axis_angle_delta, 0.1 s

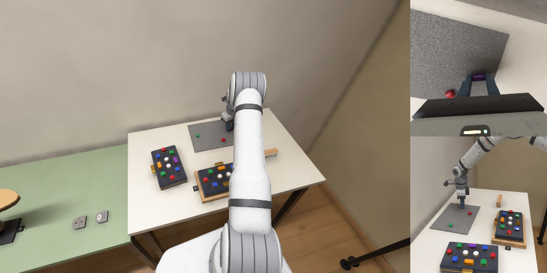R 669 -283 25, 0 -1 -100, 19 -98 1, 31. Base. Camera -2 122 778, 64 -24 -73, -35 -94 0

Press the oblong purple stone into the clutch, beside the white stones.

position: -0.4 0.3 2.2; rotation: 0.07 0.01 -1.00 0.2; gripper: 0.0
base: 0.0 0.0 0.0
